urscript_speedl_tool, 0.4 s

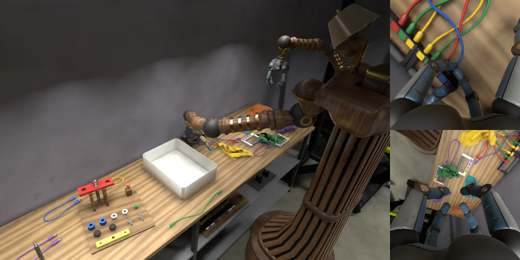R 581 683 1676, 0 100 0, -41 0 91, 44, tips 0 -32 178, 31 0 179, 0 31 178, -32 0 179. L 72 1148 1616, 23 94 25, 71 1 -70, 163, tips 0 148 155, 13 0 177, 0 -34 132, -7 0 174. Base. Camera 1170, 3 54 84, 100 -5 0

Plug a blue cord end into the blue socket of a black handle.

speedl(in_tool([0.000, 0.000, 0.000, 0.00, 0.00, 0.00]), a=5) # right
rq_move(198) # right
set_thumb([0.000, 0.000, 0.000]) # right
set_index([0.000, 0.000, 0.000]) # right
set_middle([0.000, 0.000, 0.000]) # right
set_ring([0.000, 0.000, 0.000]) # right
speedl(in_tool([-0.002, -0.006, 0.002, 0.00, 0.00, 0.00]), a=5) # left
rq_move(43) # left
set_thumb([0.000, 0.000, 0.000]) # left
set_index([0.000, 0.000, 0.000]) # left
set_middle([0.000, 0.000, 0.000]) # left
set_ring([0.000, 0.000, 0.000]) # left
set_base([0.000, 0.000, 0.000])
